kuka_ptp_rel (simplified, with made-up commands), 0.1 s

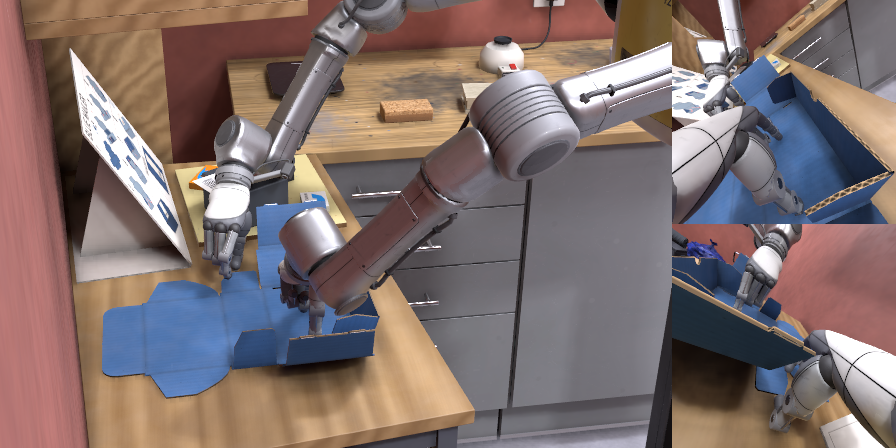R joints 73 39 -124 59 39 33 51, 752 -166 10, 12 25 -96, 42 87 28, 24, tips 15 23 122, 17 79 123, 7 47 80, -11 43 72. L joints 84 27 -130 62 7 34 70, 666 25 17, 1 0 -100, 5 100 0, 63, tips 10 3 134, 16 -104 135, 7 -47 75, -11 -44 67. Torso joints 864. Base. Camera 985 1333 911, -23 -85 -47, -96 27 -1

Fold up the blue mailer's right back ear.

R: PTP_REL {A1 0.01, A2 -0.14, A3 -0.02, A4 -0.12, A5 0.02, A6 -0.01, A7 0.08}
R: GRIP(24.5)
L: GRIP(60.1)
L: SET_middle({middle_x 0.0, middle_y 0.0, middle_z 1.0})
L: SET_ring({ring_x 0.0, ring_y 1.0, ring_z 0.9})
